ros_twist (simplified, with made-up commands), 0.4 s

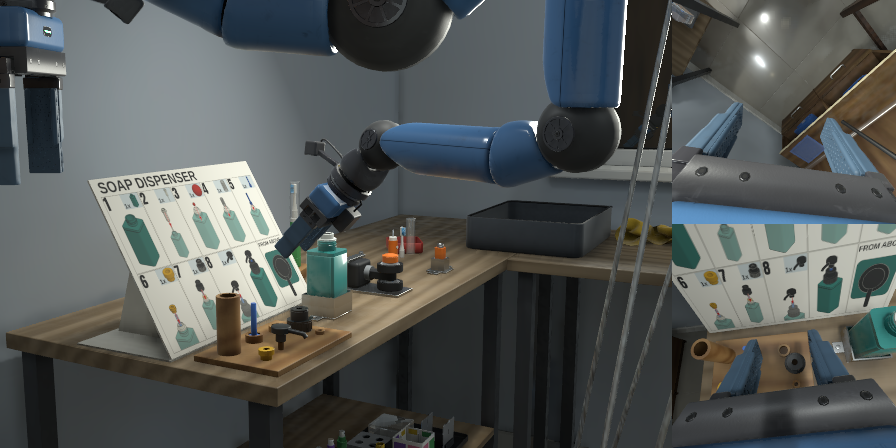R 429 -510 155, 62 -31 -72, -45 -89 1, 56. L 631 94 333, 0 0 -100, 0 100 0, 94. Base. Camera 383 767 386, -2 -99 -15, -100 2 0

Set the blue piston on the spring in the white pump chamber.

right_twist: {linear: {x: 0.051, y: 0.152, z: -0.087}, angular: {x: 0.01, y: 0.00, z: 0.17}}
right_gripper: {position: 0.056}
left_twist: {linear: {x: 0.000, y: 0.000, z: 0.000}, angular: {x: 0.00, y: 0.00, z: 0.00}}
left_gripper: {position: 0.094}
cmd_vel: {linear: {x: 0.000, y: 0.000}, angular: {z: 0.000}}
